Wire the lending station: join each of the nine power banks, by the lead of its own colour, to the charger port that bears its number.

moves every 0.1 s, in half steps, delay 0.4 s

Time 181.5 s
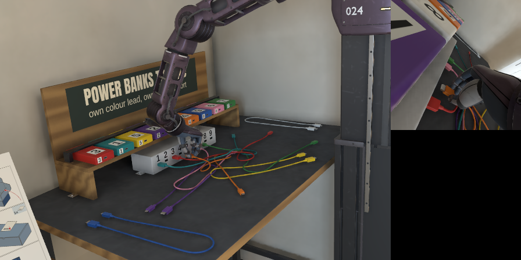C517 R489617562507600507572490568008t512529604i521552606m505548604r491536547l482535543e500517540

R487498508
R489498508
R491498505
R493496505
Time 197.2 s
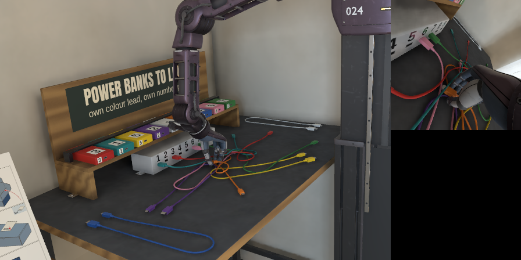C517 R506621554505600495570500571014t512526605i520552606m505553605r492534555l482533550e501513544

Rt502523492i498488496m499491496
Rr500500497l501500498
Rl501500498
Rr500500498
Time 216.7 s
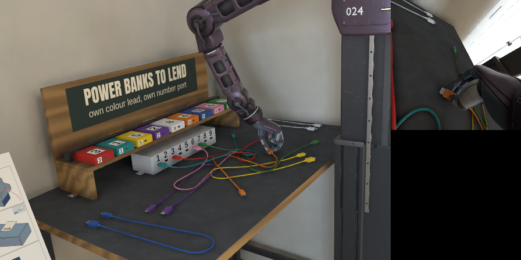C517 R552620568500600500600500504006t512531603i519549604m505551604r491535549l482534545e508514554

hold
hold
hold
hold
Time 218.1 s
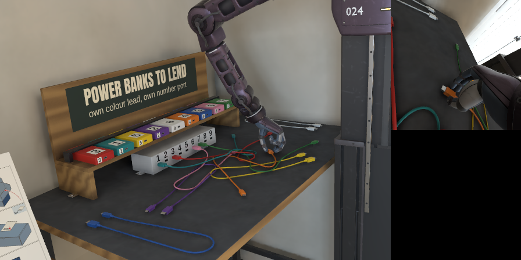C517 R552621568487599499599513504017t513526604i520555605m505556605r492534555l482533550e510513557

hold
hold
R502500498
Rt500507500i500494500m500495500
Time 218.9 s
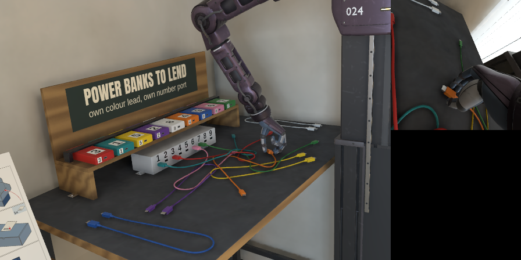C517 R552621568480598499598520505019t512523605i520555606m505555605r492534555l482533550e512513559

Rt502511496i499496498m500497498r500500497l501500498
hold
R501500496
Rt501509498r500500498l500500498
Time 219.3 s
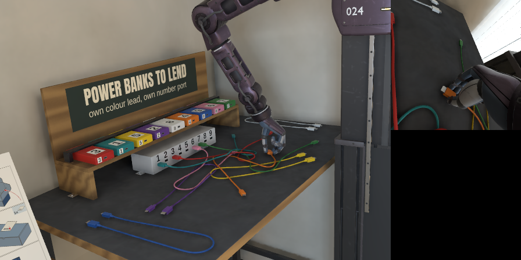C517 R552621568479598499598521505013t512526605i520551606m505552605r492534555l482533550e512513559

hold
hold
R500502498500500486500r500500498l500500498
R497504496502500473500
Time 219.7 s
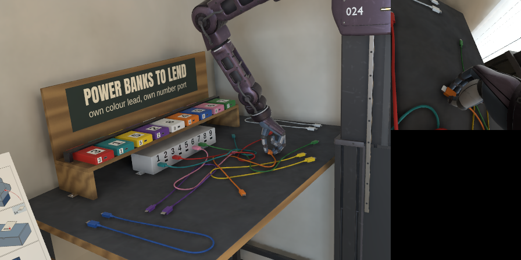C517 R552621568479598499598521505012t512527604i520551606m506552605r492534552l482533548e512513559

R493504497502500471500
R495504497502500475500
R498502498502500486500r500501499l500501499
hold
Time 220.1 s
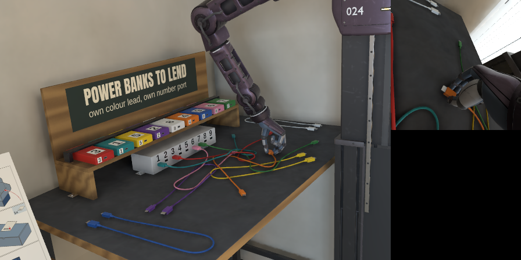C517 R552622568488599499599512505012t512527605i520551605m506552605r492534550l482533545e510514556

hold
hold
Rt502515495i499493498m499494499r500501500
R502500498t503523491i498489496m499491497r500501499
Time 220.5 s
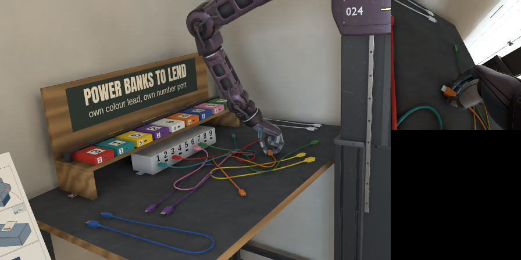C517 R551622568500600500600500505012t512527605i520551605m506552605r492534549l482534544e508516553

Rt504524490m499490496l500501499
Ri497489496
Rr499501499
Ri498488496
Rt503523491
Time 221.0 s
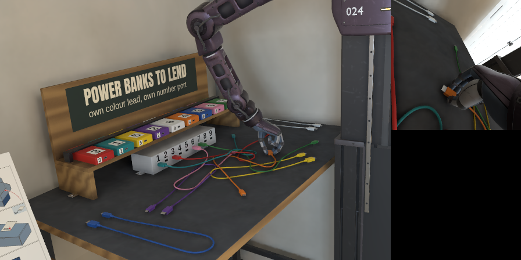C517 R551622568500600500600500505011t512527605i521550605m505551605r492535548l482534544e508516553

hold
hold
R500488498
R500474498
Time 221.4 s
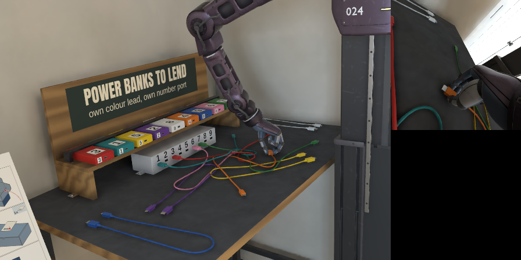C517 R552622568500600500600500505010t513528604i520551606m505551605r491536547l481535543e508516553

R500452498
R497436494500498500500
R480436487500488498500
R460446480500478498500
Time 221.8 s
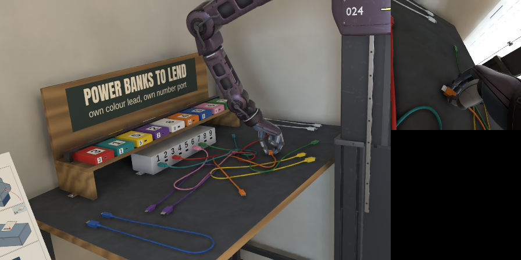C517 R552620568500600500600500505010t512528605i521550606m505551605r491536547l481535543e507514553

R446468476500472500500
R438488475502468500500
R433498474502464500500
R431500472500464502500
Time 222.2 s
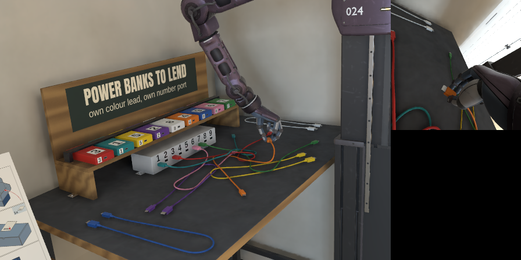C517 R549608567501600499599500511010t512528605i521550606m505551605r491536547l481535543e504501554

R431500472500464502500
R433500472500464502500
R435500472500464500500
R433500472500464500500
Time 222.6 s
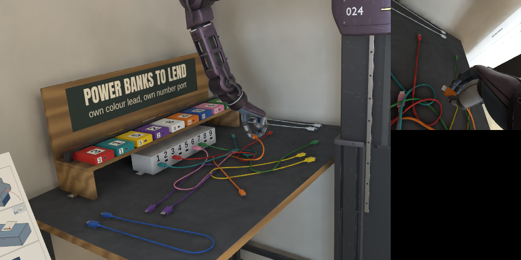C517 R535605562501600500594499534010t512528605i521550606m505551605r491536547l481535543e504496554

R433500472502466500500
R435502472500466502500
R439512475500468502500
R450524477500472500500
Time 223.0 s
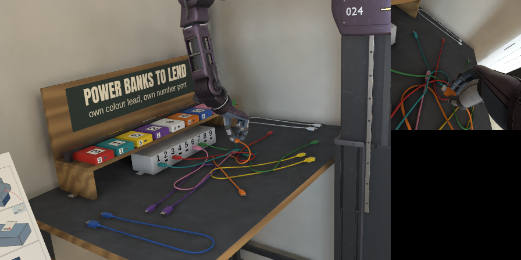C517 R520605556501600500581500558010t512528605i521550606m505551605r491536547l481535543e503497552

R469532484500482500500
R489532494
R500520498
hold
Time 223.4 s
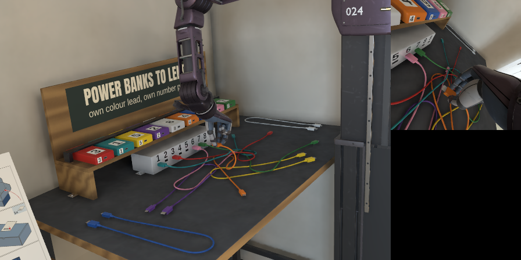C517 R507607551500600500565500576010t512528605i521550606m505551605r491536547l481535543e501502549

R504500499
hold
hold
hold
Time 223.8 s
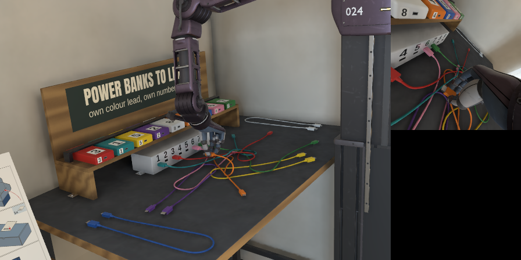C517 R504613550500600500561500579010t512528605i521550606m505551605r491536547l481535543e500506546

R489500506502502500500
R474502518502506500500
R458506531504510497500
R447508538504512497500
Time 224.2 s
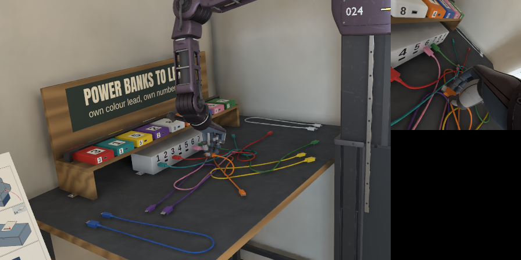C517 R504613550500600500561500579010t512528605i521550606m505551605r491536547l481535543e500506546

R447512537504510497500
R456514531502506500500
R469510521t502523491i497487495l500500499
R482504515
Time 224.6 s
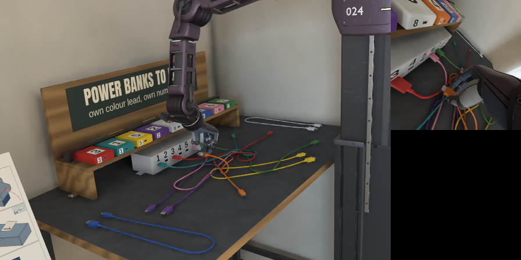C517 R496614556502600502566497575010t512528605i521550606m505551605r491536547l481535543e500508545

R493500507
hold
hold
hold
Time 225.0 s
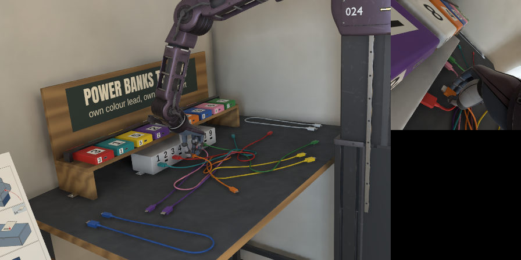C517 R488617562502600503568496573010t512528605i520550606m505551605r491536547l481535543e500513542

hold
R494498503
R489498508
R487498510
R487498510
R489498508
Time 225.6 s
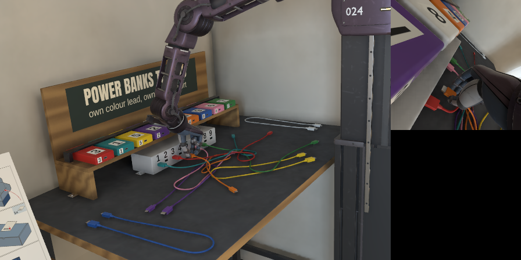C517 R488617562502600503568497573010t512528605i520550606m505551605r491536547l481535542e500513542

R491498505
R493498505
R495500505
R496500503
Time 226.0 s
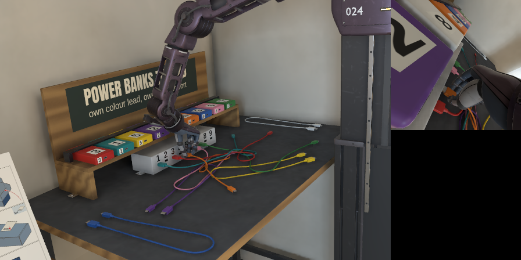C517 R485616565502600503568497573010t512528605i520550606m505551605r491536547l481535542e500515542

hold
hold
hold
R496498499504500497500t507532484i497482492m500485493
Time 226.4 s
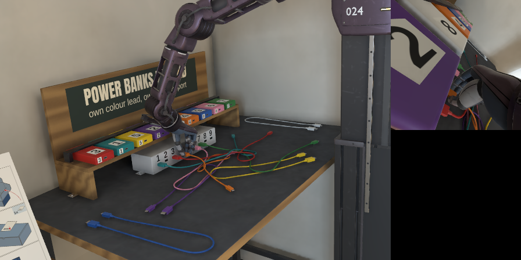C517 R484617566502600503568496573010t510528604i520550606m505552605r491536547l481535542e501516541

R494498499505500495500t508537479i497480490m500483491
R492498499508500497500t508537479i496479490m499482491
R490500500506500497500
R490500500t509537479
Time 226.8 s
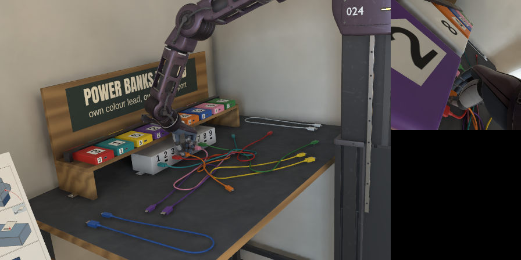C517 R483617566503600503568496573010t510528604i520550606m505552605r491536547l481535542e501517541

R486500500502498500500
Rt511536479m495481490
R486500498i496478489m495480489
R486500498
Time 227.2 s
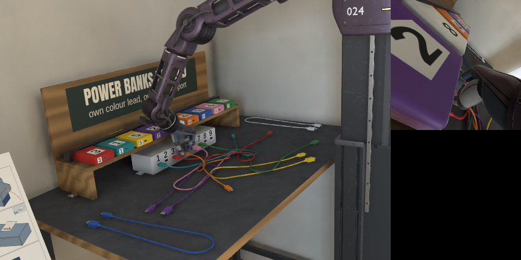C517 R483616566507600507568490572009t509529604i520550606m509552605r491536547l481535542e501520539

R490500500
hold
hold
R490500503
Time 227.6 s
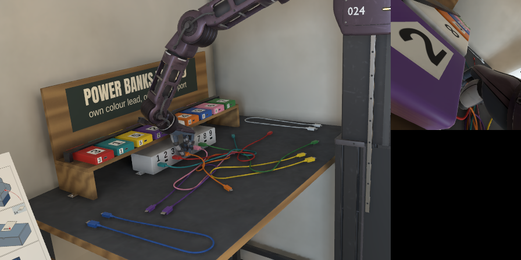C517 R482616566507599508568490573009t508530604i519551606m503553606r491536547l481535542e501521538

R486500504499500504500t513535479
R485500506
R485502506
R488502504
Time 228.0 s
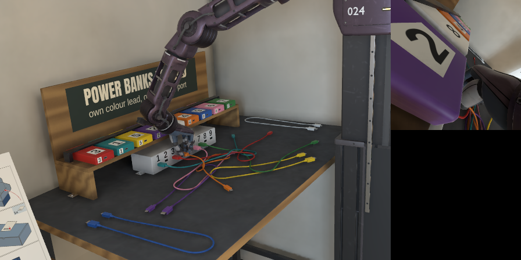C517 R482617566507599507568490573009t508530604i519552606m503552605r491536547l481535542e501521538

Rt509535480i497475488
hold
hold
R492500501t508531484i497479491m502483492
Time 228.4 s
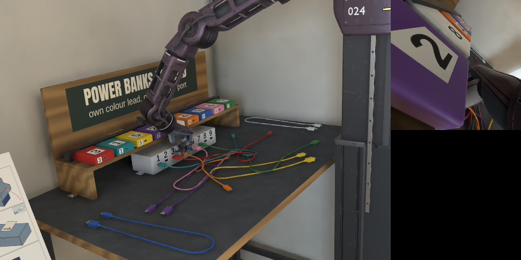C517 R481617567506600507568491573009t512530604i518552606m502552605r491536547l481535542e501522537

R498500500t507528487i497480492m502485493
R502500502t506525489i497482493
R504498501t506524490i498482493
R502498500t505524490m499487494
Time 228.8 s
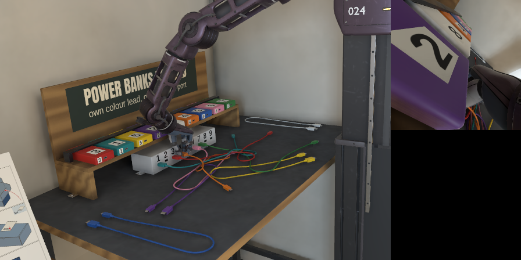C517 R481617567506600507568491573009t512530604i520552606m503552605r491536547l481535542e501522538

Rt505524490i498484493m499488494
Rt505523490i497485494m499489495
Rt504523491
Rt503517494i498489496m500492496
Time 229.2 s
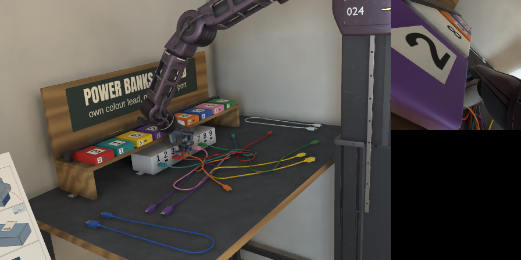C517 R482617567505600507568491573010t513528605i520551606m505551605r491536547l481535542e501520539

Rt501506499i499496499m500497499
Rt500499500i499501500m500501500
Rt500497500i500503500m500503500
Rt500495500i500505500m500505500
Rt500494499i500506499m500506499r500498502l501499503
Rt500496499i499506499m500503499r500499503l500499502
Rm501500500r501498506l501498505
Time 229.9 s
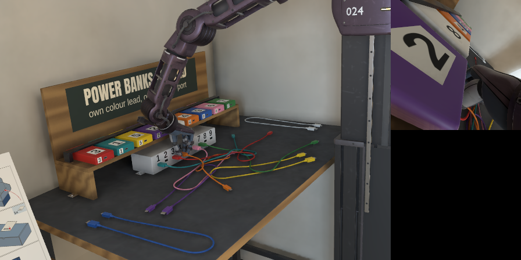C517 R482617567505600507568491573013t513526605i520552606m505553606r491536547l481535542e501520539

Rl500499502
Ri500499500r500500503
Rt500498501r500500502l501499502
Ri501498500r500500502
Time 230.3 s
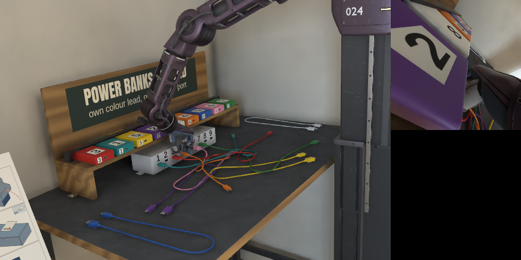C517 R481617567505600507568491573022t512523604i520558605m505558605r491535550l481534544e501520539

R504498497
R504496497l500500501
R505492495
R507484493
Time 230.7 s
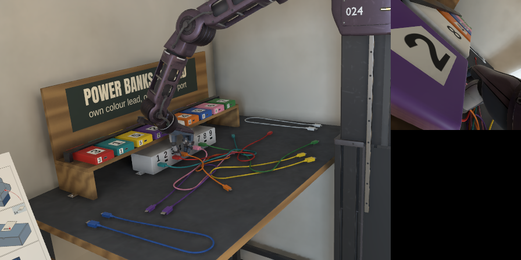C517 R481617567505600507568491573022t512522604i520558605m506556605r492534554l482532548e501520539

R513478490l500501501
R527474480498500502500t500501500
R544472469494500503500
R556468459493500505500
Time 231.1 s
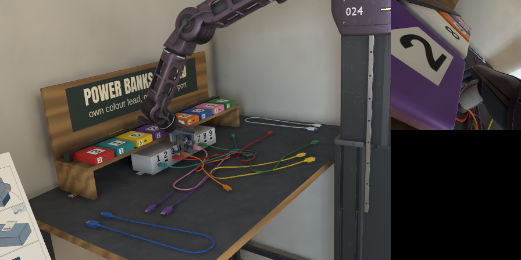C517 R482615567505600507568491573023t513521605i520557605m506556605r492534555l482532549e500517540

R564468454493500505500
R554474459493500505500
R536482472
R518490485
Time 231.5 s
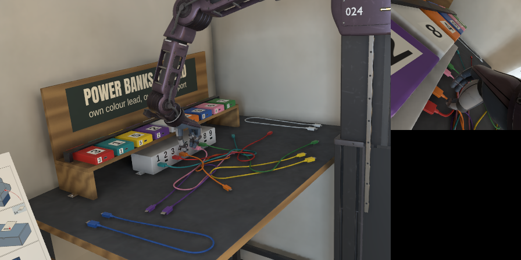C517 R490609561503600504568495573022t513522605i520557605m506556605r492534555l482533550e500506546

hold
hold
R502500500498500500500
hold
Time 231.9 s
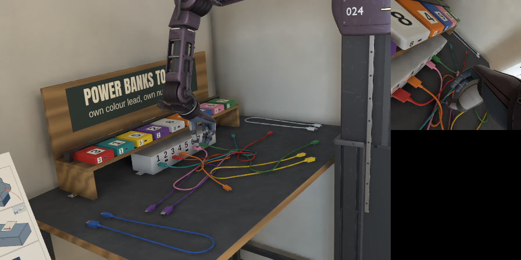C517 R498605555500600501568500574022t513522605i520557605m506556605r492534555l482533550e501500550

hold
hold
hold
R508500497500506500500
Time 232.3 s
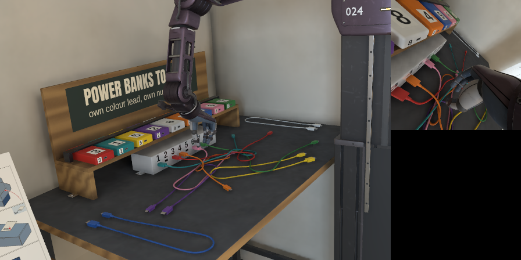C517 R498606555500600500568500573022t513522605i520557605m506556605r492534555l482533550e501500550

R517500495502514500500
R529498493502522500500
R542498494500530500500
R547498493500534500500
R549498492500536500500
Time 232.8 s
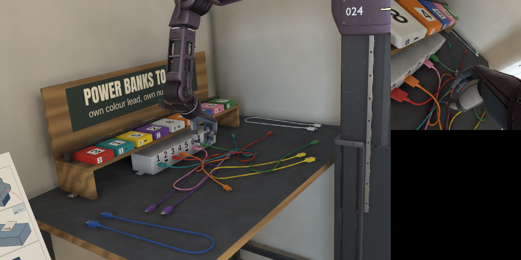C517 R500606555500600500571500570022t513522605i520557605m506556605r492534555l482533550e501500550

R549498492500538500500
R551500492500538500500
R551500492500538500500
R551498490500538500500
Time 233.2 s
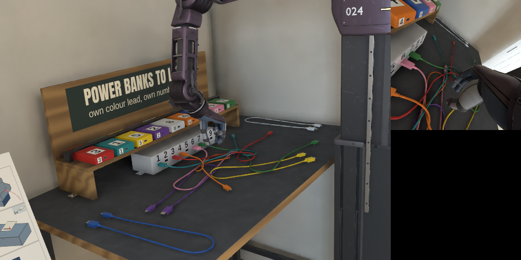C517 R509605553500600500586500551022t513522605i520557605m506556605r492534555l482533550e502498551

R549498490500538500500
R551500492500538498500
R551500492498538498500
R551498490498538500500
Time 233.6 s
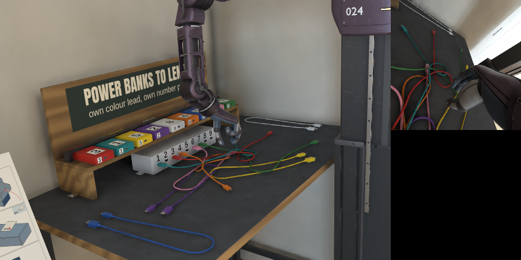C517 R519606552500600501597500525022t513522605i520557605m506556605r492534555l482533550e503497553

R551498490500536500500
R551498490500536500500
R551498490500538498500
R551498490500538498500
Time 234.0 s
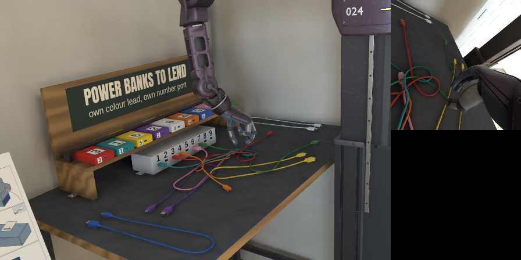C517 R530606550500600500600500497022t513522605i520557605m506556605r492534555l482533550e503496554

R549498490500538500500
R549498490500538500500
R551500492500538500500
R551500490500538500500
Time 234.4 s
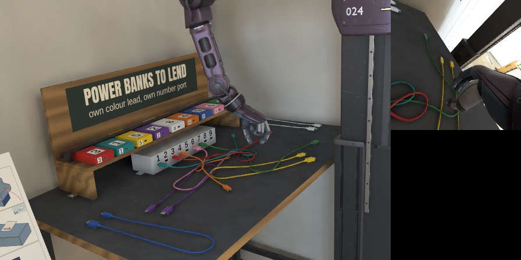C517 R541606549501600500596499470022t513522605i520557605m506556605r492534555l482533550e504497554

R549500490500538500500
R549500490500538500500
R549500490500538502500
R549500490500538502500e510540498
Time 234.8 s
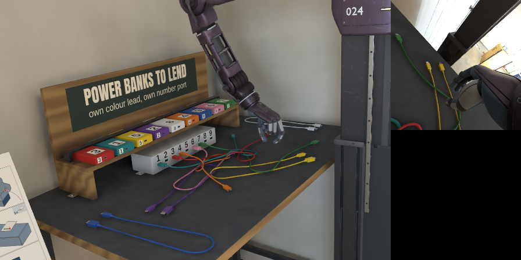C517 R551605548501600500584499445022t513522605i520557605m506556605r492534555l482533550e504501554

R549500490500538500500
R547500491500538500500
R547502493500536500500
R543506493500532500500
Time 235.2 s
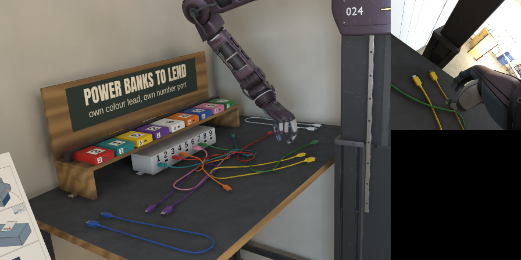C517 R562605546501600500565500424022t513522605i520557605m506556605r492534555l482533550e506508555

R529516493500522500500
R515522494500510500500
R505516495
hold
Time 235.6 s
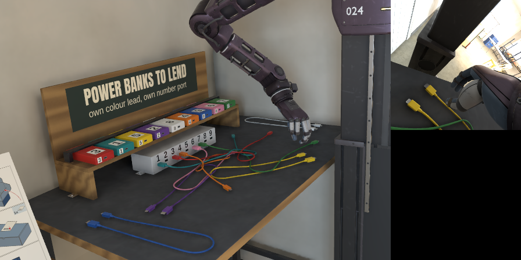C517 R572606545501600500543499410022t513522605i520557605m506556605r492534555l482533550e511518555

hold
hold
R506512501502502502500
R513526504
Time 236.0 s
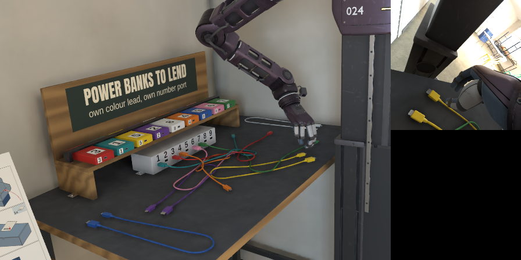C517 R573609544501600499539499408022t513522605i520557605m506556605r492534555l482533550e513522555

R515538506500504500500
R515542506500504500500
R510538502
R504530499
R500522498
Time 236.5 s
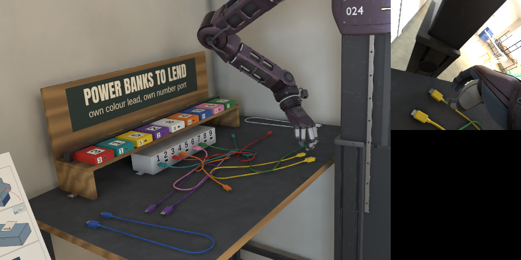C517 R575613545500600500538500408022t513522605i520557605m506556605r492534555l482533550e516527555

R500514498
hold
hold
hold
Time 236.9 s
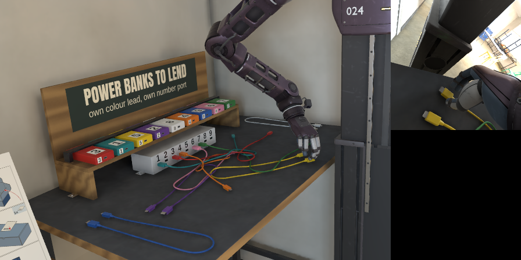C517 R577621546500600500537500407022t513522605i520557605m506556605r492534555l482533550e519532554

R502500498t500505500i500496501m500495500
R504500499
Rt500505500i499495500m500494500
Rt500505500i499493500m500494500
Rt500501500i500493500m500499500
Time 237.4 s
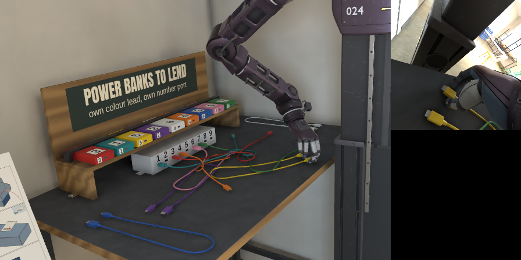C517 R577622546500600500537500407021t513523605i520557605m506556605r492534555l482533550e520532554

Rt500503499i500498499m500498499
Rt501512496i499496497m499495497r500500499
Rt502521493i498493497m499491496r500500497l500500498
Rt503525490i498490496m499489495l501500498
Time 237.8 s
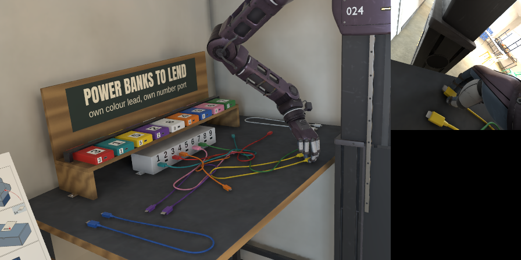C517 R577622547500600500537500407013t513525605i520551606m506551606r492534555l482533550e520532554

Rt503523491i498489496
R501498496m499488495r500500498l501500498
R501488494t502522491r500500498e493496495
R498472490r500500498l500500498
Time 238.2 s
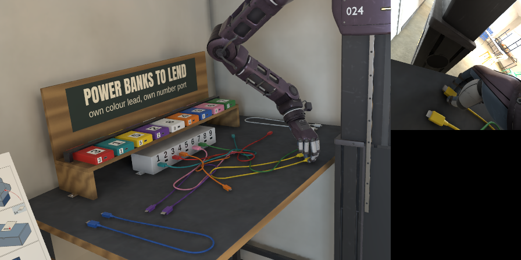C517 R577622547500600500537500407011t513527604i520551605m505551605r492534553l482533548e520533554

R497452480
R495436466500498500500r500500498l500500498
R481428454500488500500
R465426447500476500500
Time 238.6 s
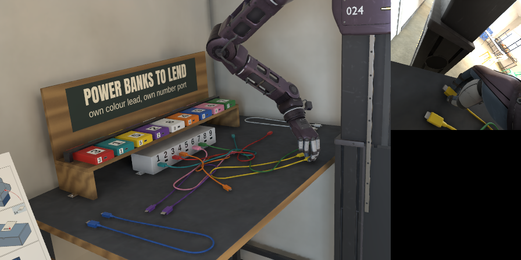C517 R577619546500600500537500407010t513528604i519551605m505550606r492534551l483533546e518531554

R453436446500468500500r500501498l500501499
R450448449500464500500
R448456453500464500500
R449460457500462500500
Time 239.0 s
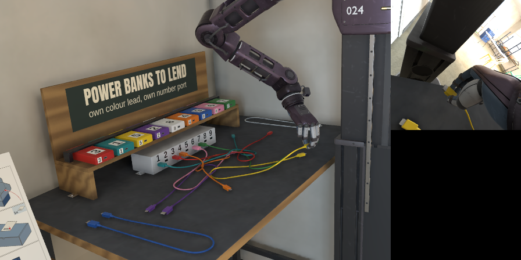C517 R573605538500600501545501411010t513528604i519551605m505550606r492534549l482533545e510517554

R451468469500462500500t501522491r499501499l500501499
R455480481498462498500
R457492495500462500500
R458500502502462500500
